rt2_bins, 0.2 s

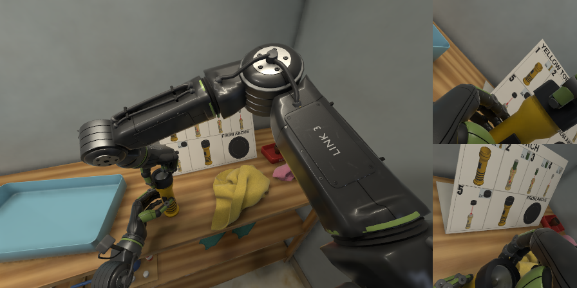R 463 -10 181, 0 1 -100, 64 -77 0, 50, tips 14 12 124, 24 78 125, 6 78 125, -10 43 56, -22 41 51. L 460 -5 94, 36 -93 0, -93 -36 0, 34, tips 15 -22 124, 21 -71 125, 4 -71 125, -13 -71 122, -27 -67 109. Base. Head -22 38. Camera 101 -32 554, 73 -30 -62, -37 -93 0

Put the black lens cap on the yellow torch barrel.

0 128 128 128 127 128 66 161 128 119 131 128 133 130 128 132 130 128 128 128 128 128 128 128 128 128 128 128 128 204 128 128 128 128 128 128 128 128 128 128 128 128 128 128 128 128 128 128 128 128
